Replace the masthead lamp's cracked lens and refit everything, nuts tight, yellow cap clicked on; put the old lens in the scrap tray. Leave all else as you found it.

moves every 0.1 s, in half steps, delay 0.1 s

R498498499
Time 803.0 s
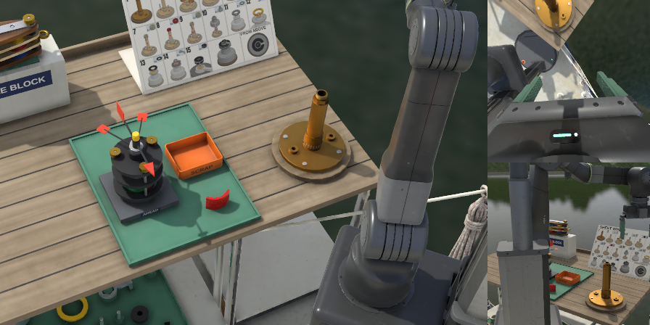C549 R628796596500600500533500594110e605718508

B501502497
B502508488
R498500496 B505516476
B508525464
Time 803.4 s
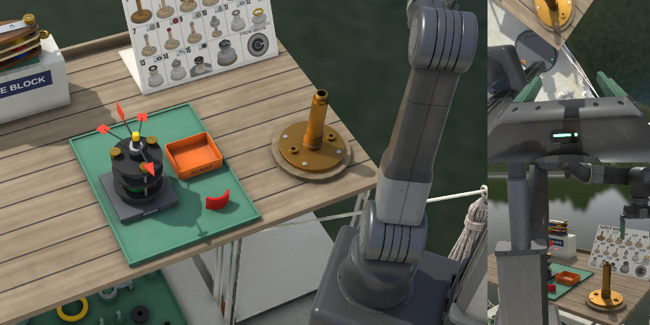C549 R630797593500600499537501593110e604718506

B511532454
B513538445
B516543437
B518547430
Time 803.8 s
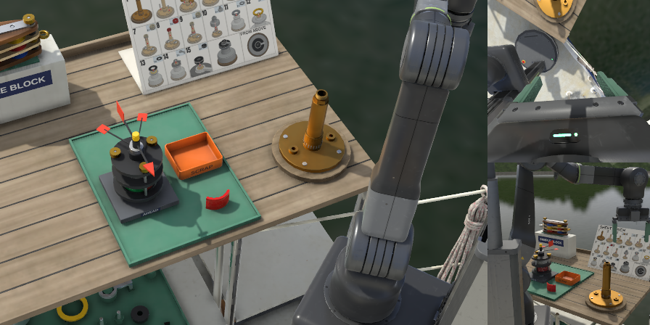C549 R636796574500600500553500585110e597718495

B519550425
B519551422
B520552421
B520552422
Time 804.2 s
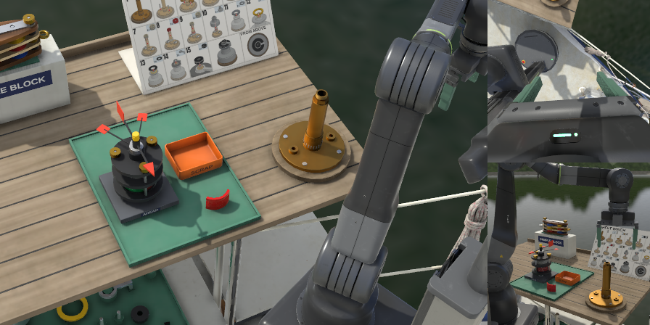C549 R642796552500600500569500572110e585718482

B519550425
B517547429
B515543436
B513537444
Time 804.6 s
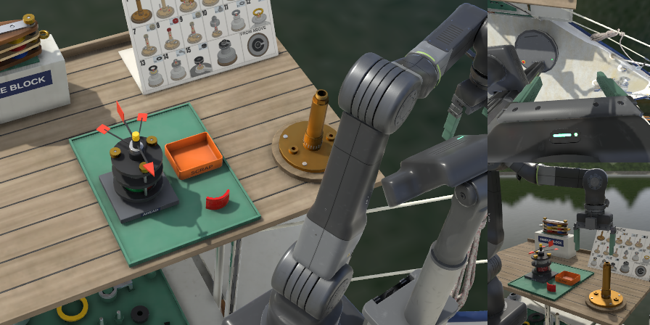C549 R641796527500600500584500554110e571718473

B511531454
B509524464
B506517475
B502508487
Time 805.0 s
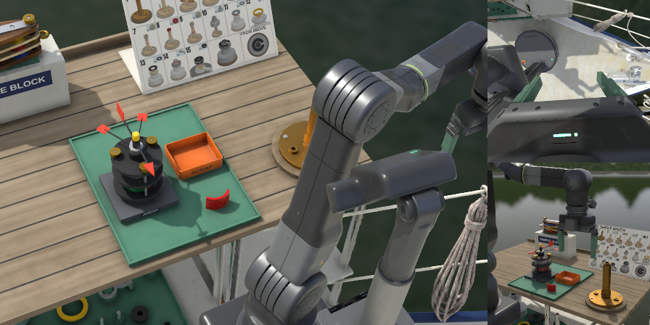C549 R639796518500600500589500546110e563718470

hold
hold
hold
hold
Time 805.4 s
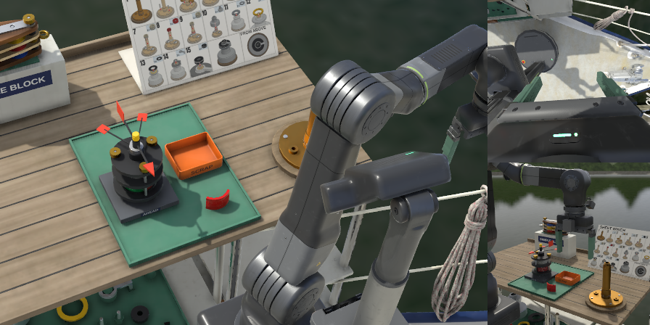C549 R640797517500600500589500545110e563718469

hold
hold
hold
R482500502500500500460
R461502508500500500460
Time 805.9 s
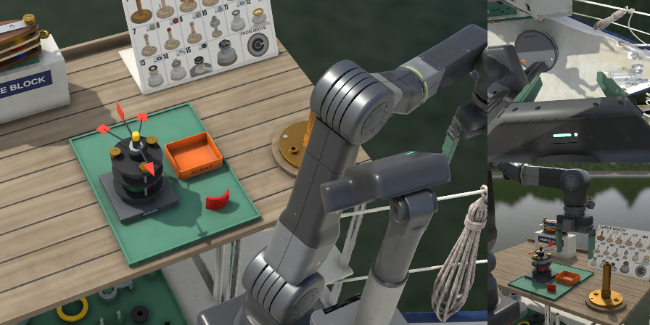C549 R639797517499600500589501545110e562718469

R429504513500500500460
R401506519
R385508523500500500460
R378510526500500500460
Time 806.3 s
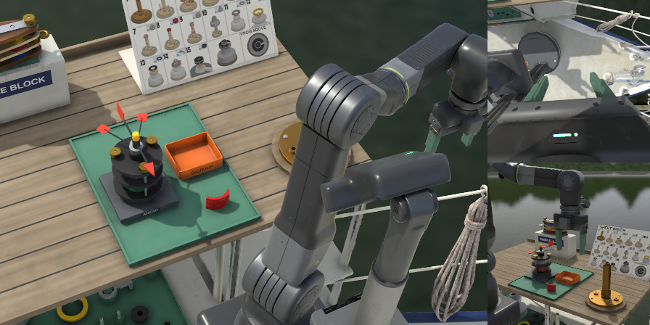C549 R620798521500600499589500545053e553716462

R377510524
R375510523
R375508526502500501500
R375508526
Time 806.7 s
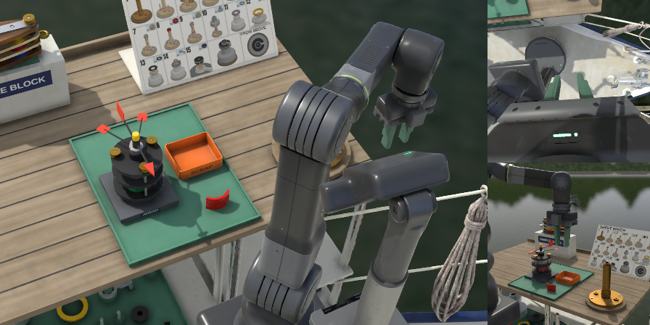C549 R597800526501600499589500545032e546715452

R375510526
R375510526
R375510526
R375510526
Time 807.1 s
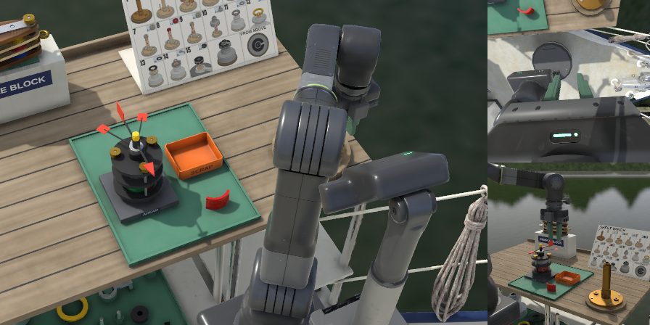C549 R567802532501600500589499545032e546716446

R375510526
R374510528
R374510528
R375510526
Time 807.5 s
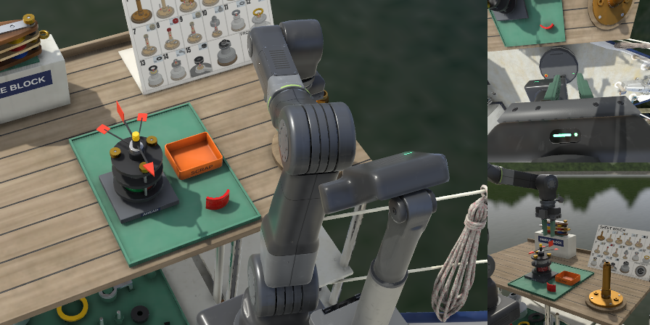C549 R541805537501600500589499545032e548715450

R375510526
R374510528
R374512528
R377510527
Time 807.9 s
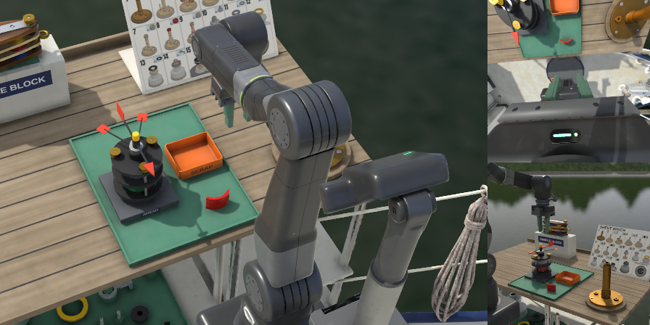C549 R518807542501600500589499545032e543716461

R377510527
R375510526
R374510528
R377510527
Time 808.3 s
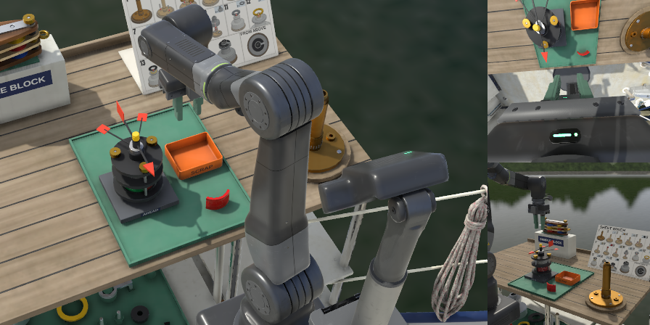C549 R488809548501600500589499545032e531718473

R383510526
R392510523
R420506517
R452504512
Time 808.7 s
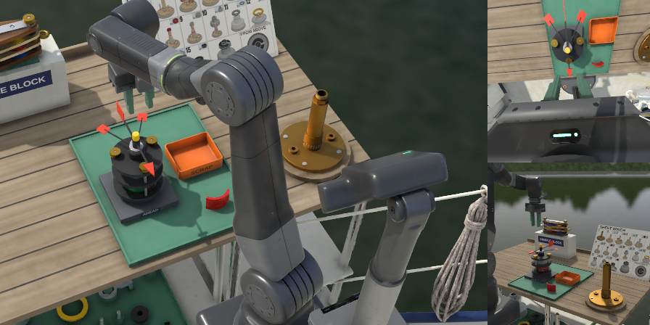C549 R467811552501600500589499546032e517723482

R480500506
hold
hold
hold
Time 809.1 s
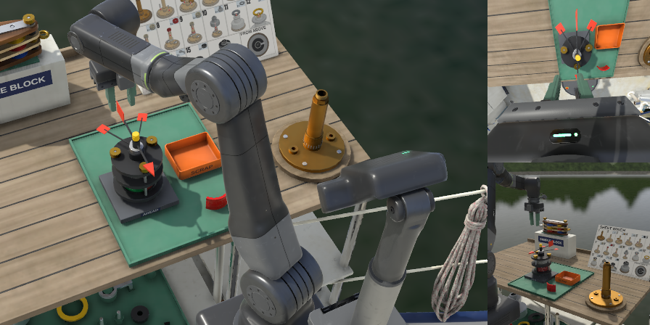C549 R463812553500600500589500545032e516724483

hold
hold
R504498498
R505498496
hold
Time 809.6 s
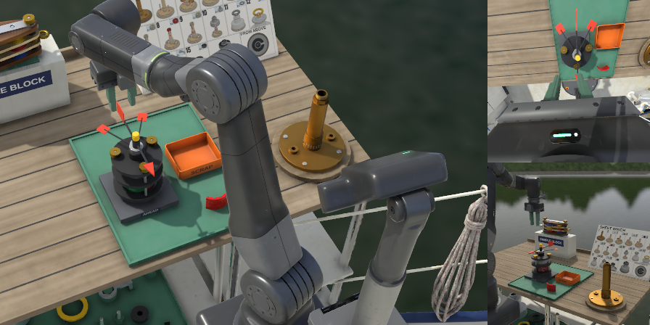C549 R463812553500600500589500545032e516724483

hold
hold
R507512504
R511530509
R520558518
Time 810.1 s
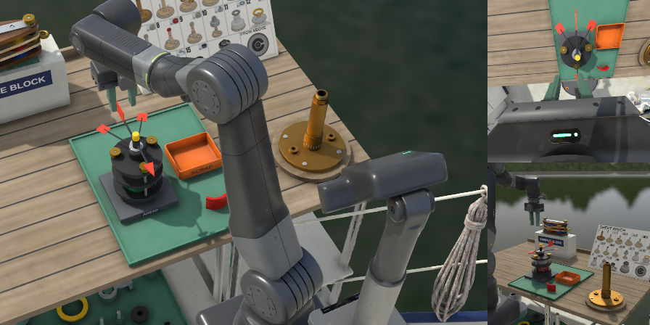C549 R464815554500600500589500545032e515724484

R525582521
R523592520
R516590515
R510574507
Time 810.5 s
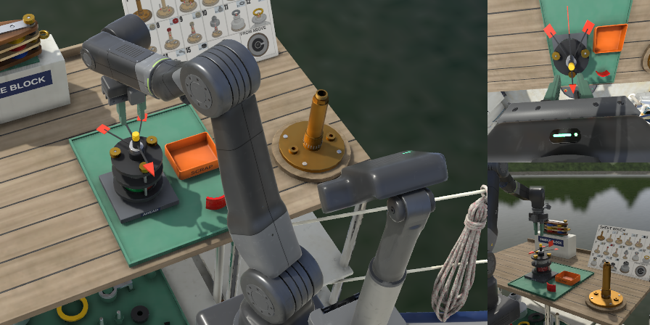C549 R468831558500600500589500545032e511728491

R504552501
R501532498
R501520498
hold
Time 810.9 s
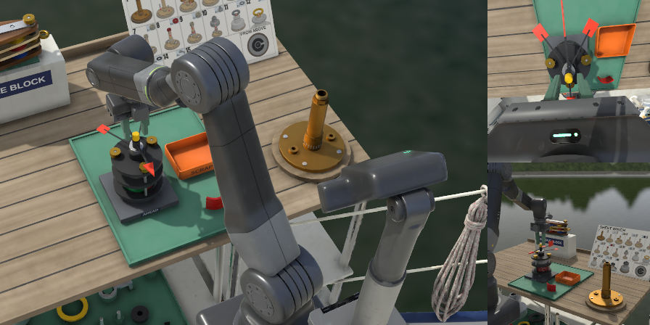C549 R469842559500600500589500545032e508731494

hold
R503498499502500501468
hold
R501498498
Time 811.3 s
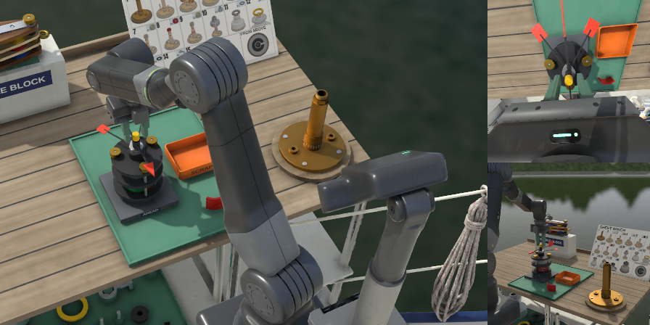C549 R469843559500600500589500545032e508731494

hold
hold
hold
hold
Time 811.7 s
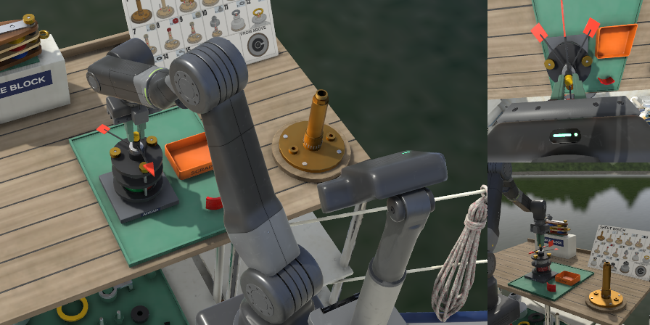C549 R469842559500600501589500545015e508730494

hold
R503484499
R501470498
R502452497
R505458496
R522468488
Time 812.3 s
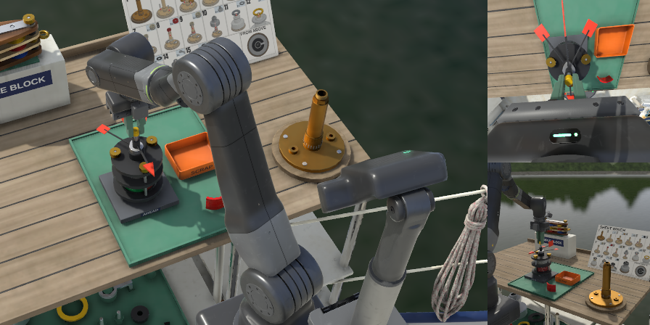C549 R469835559500600501589500545015e511728491

R541482477
R568504461
R585528450
R588552450498500499500
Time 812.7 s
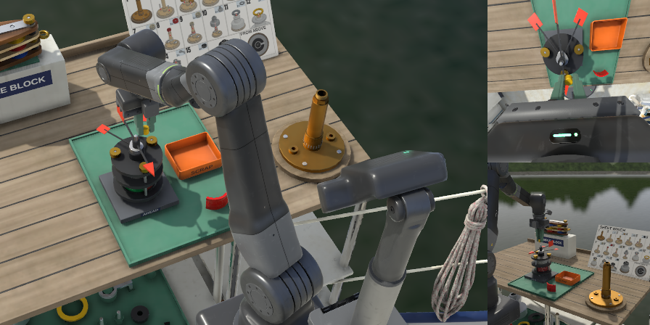C549 R482836552500600501589500545015e519724485

R583568454
R571582460
R561592466
R547602471
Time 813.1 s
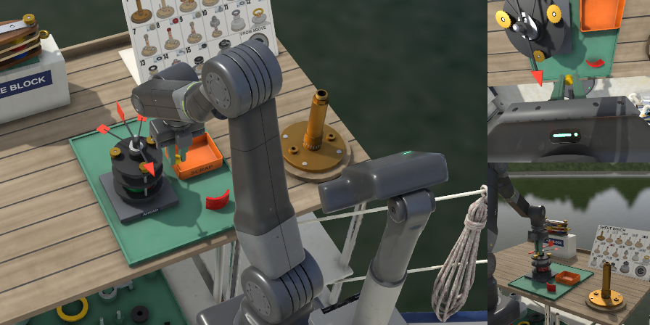C549 R497853543500600500589500546015e520724488

R539608477
R527612484
R519610489
R512598493
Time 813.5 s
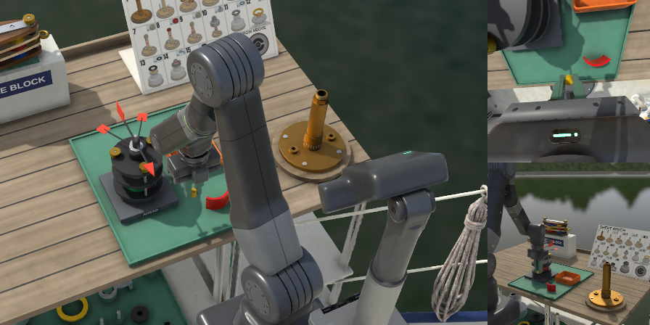C549 R503874540500600500589500546015e511734503

R506578494
R502554497
R501532498
R501514498
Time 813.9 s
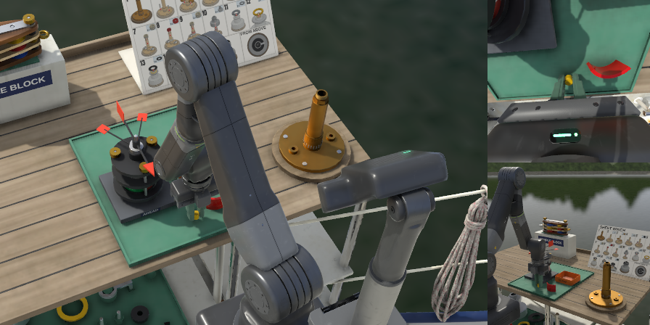C549 R504890539500600500589500546015e504743512

hold
hold
hold
hold
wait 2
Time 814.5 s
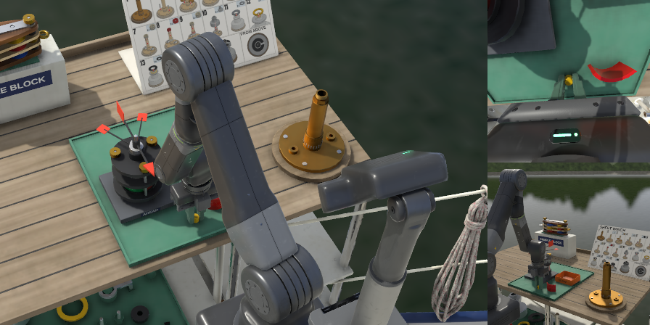C549 R504891539500600500589500546015e503743513

R498498499
hold
R501500498
hold
R501498498500500500517
R501498498
hold
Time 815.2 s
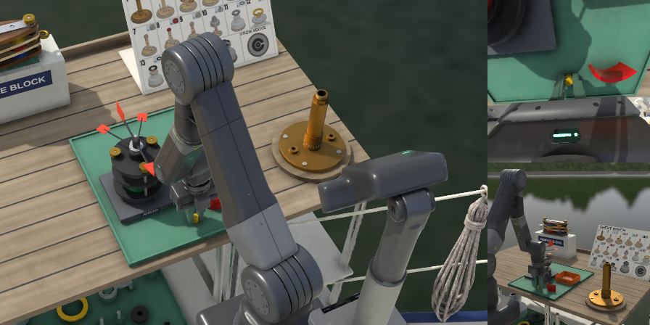C549 R504891539500600500589500546015e503743512

hold
hold
hold
R501496498
R501478498
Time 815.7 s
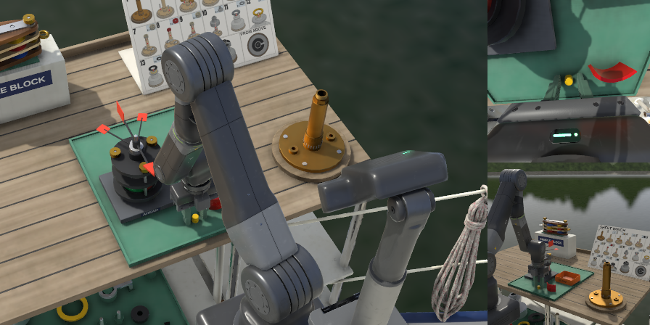C549 R504891539500600500589500546032e503743512

R501454498
R498422499
R494398501
R487382508
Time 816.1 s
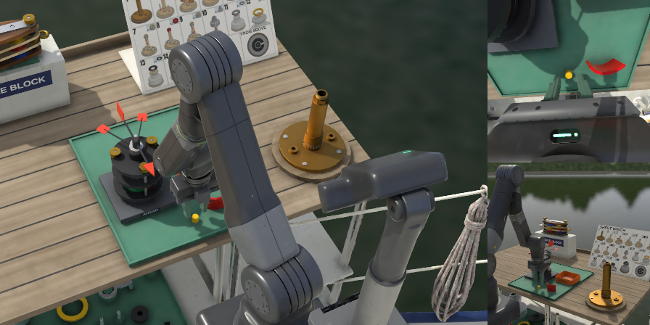C549 R503875539500600500589500546032e511733501

R477378514
R464380519
R452386526500502500500
R435398537
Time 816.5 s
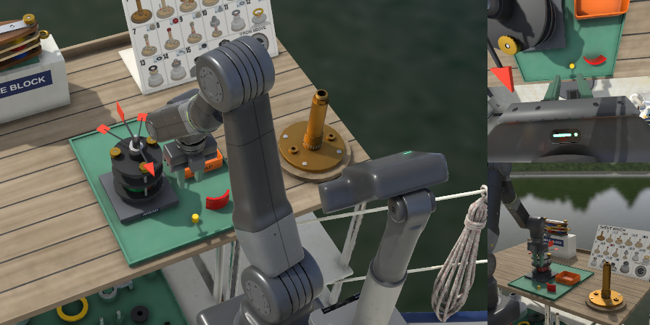C549 R498853543500600500589500545032e521723486

R421414544
R407436551
R402460555
R413488549
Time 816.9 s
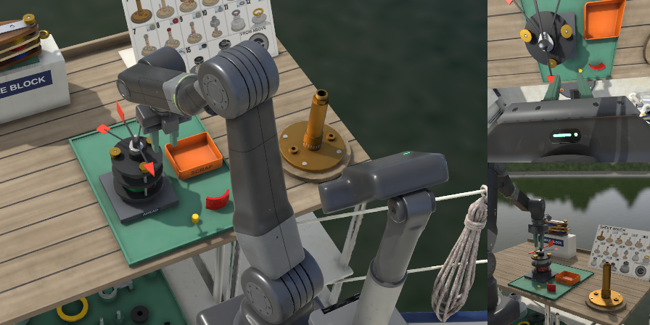C549 R477835554500600500589500545032e516725488

R437512535
R467532517
R492542505
R503542499
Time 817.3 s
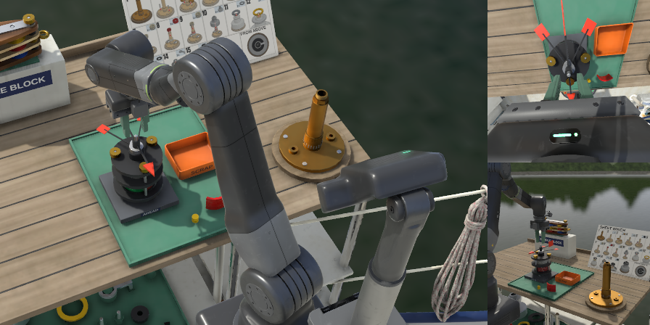C549 R468840559501600500589500545032e509730494

R503536499
R501524498
R501514498500500500468
R503506499
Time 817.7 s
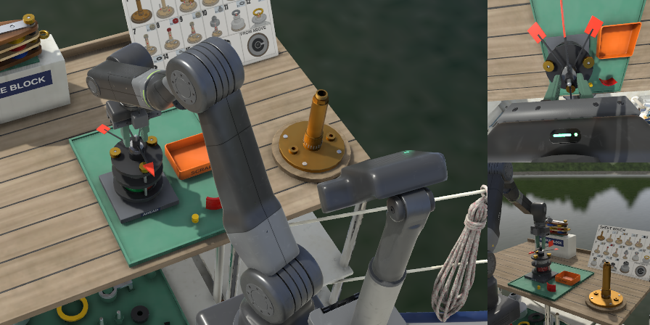C549 R468847559500600500589500545032e507732496

R503502499
hold
hold
hold
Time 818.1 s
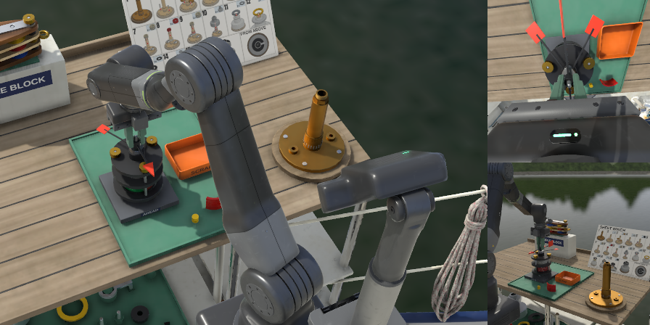C549 R469847559500600500589500545016e506732496

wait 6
R502482497
R502462497
R504442498
R505436496500496500500
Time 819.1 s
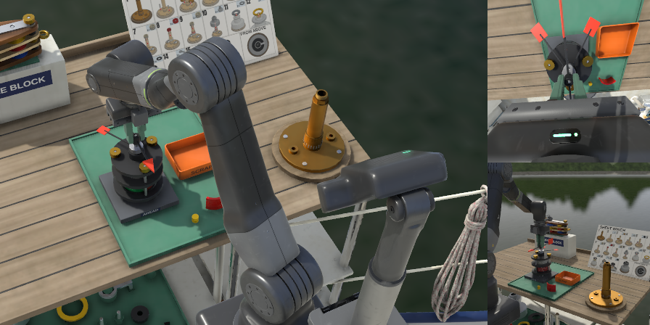C549 R469841559500600500589500545016e509730493

R516444482500482500500
R529464466500462500500
R546498444500436500500
R558532430500414500500
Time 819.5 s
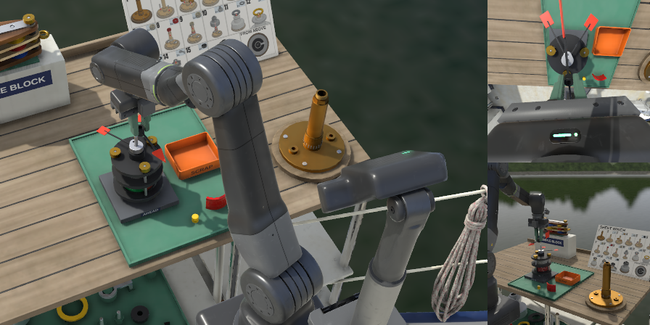C549 R474833552500600500574500568016e516725486

R560554430500402500500
R556566436500398500500
R551576440500396500500
R546584444500398500500
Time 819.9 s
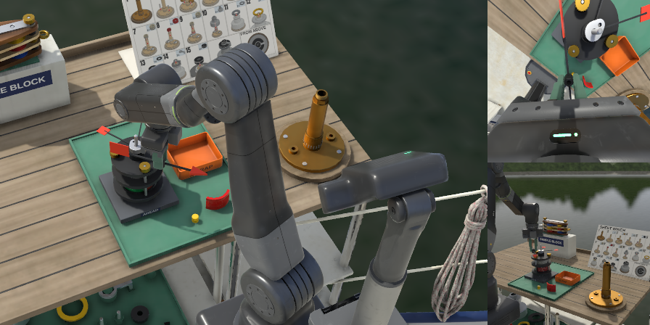C549 R486847538500600500508500600016e519723482

R542594451500408500500
R537602455500426500500
R531610463501456498500
R523612472
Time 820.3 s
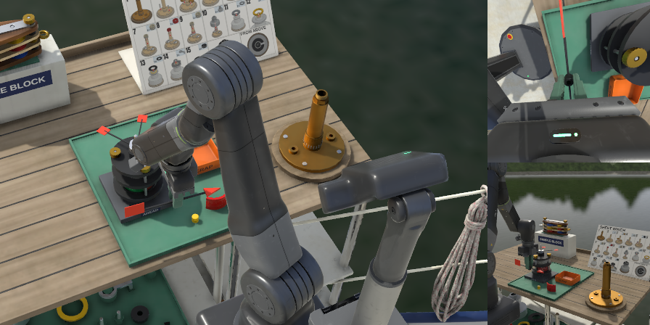C549 R495873528500600500455500589016e510728490

R515600484500498500500
R508582491
R505556496
R502534497
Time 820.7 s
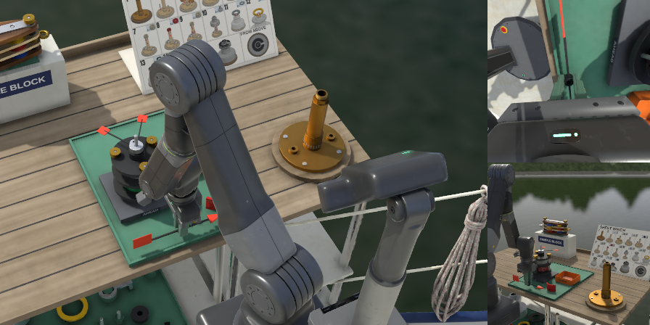C549 R496888526500600500455500589016e498740502

R501514498
hold
hold
R503498499
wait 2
